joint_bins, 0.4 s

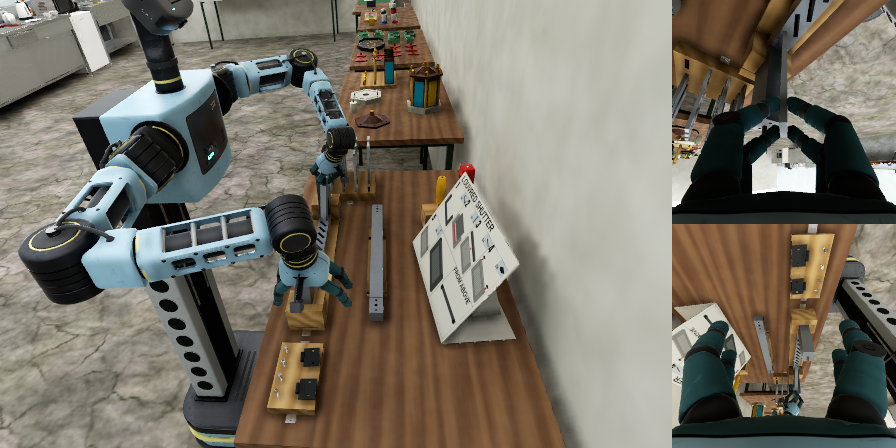R joints 123 90 -123 110 -73 84 20, 398 -364 340, 0 31 -95, -100 1 0, 112, tips 19 -66 131, 19 66 131, -19 66 131, -19 -66 131. L joints 92 45 -118 110 90 -98 104, 341 269 227, -35 45 -82, -79 -61 0, 2, tips 19 9 130, 19 -10 130, -19 -9 130, -19 9 130. Torso joints 801. Base. Camera 528 -900 892, -11 80 -59, 99 8 -8

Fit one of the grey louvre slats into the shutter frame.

128 128 128 128 128 128 128 255 128 128 128 128 128 128 128 128 128 128 128 128 137 163 119 158 110 148 124 0 128 128 128 128 128 128 128 128 128 128 128 128 128 128 128 128
